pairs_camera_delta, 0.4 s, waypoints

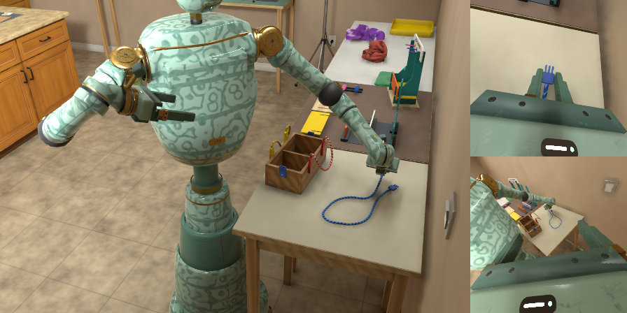R -136 -121 1137, 83 6 56, 48 46 -75, 110. L 575 47 1785, 33 25 91, 90 21 -39, 24. Base. Camera 1068, -3 -85 -53

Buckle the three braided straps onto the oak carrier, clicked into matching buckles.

R: position x=+0 y=+0 z=+0 | L: position x=-35 y=-63 z=+1 rotation rx=-23.9 ry=-5.1 rz=+10.7 grip=-24
